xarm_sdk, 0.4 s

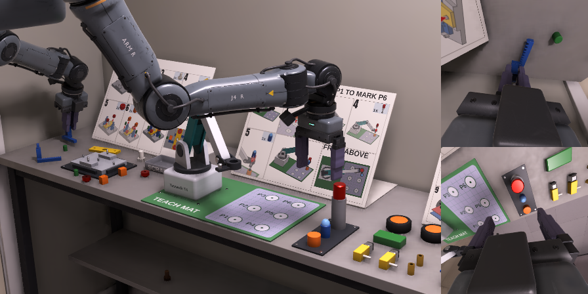R 538 -385 163, 0 0 -100, 0 -100 0, 94. L 436 627 54, -3 30 -96, -100 -9 0, 15. Base. Camera -558 -1399 732, 59 74 -33, 77 -63 -3
right.set_servo_cartesian([537.7, -385.3, 163.2, -180.0, 0.0, 0.0])
right.set_gripper_position(850)
left.set_servo_cartesian([435.7, 627.5, 53.6, -179.9, 17.2, -84.7])
left.set_gripper_position(135)
base.move(0.0, 0.0, 0.0)

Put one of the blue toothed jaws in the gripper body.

right.set_servo_cartesian([537.6, -385.4, 163.2, -180.0, 0.0, 0.0])
left.set_servo_cartesian([412.8, 535.8, 76.1, -180.3, 17.0, -82.1])
left.set_gripper_position(0)
base.move(0.1, 0.3, 0.0)
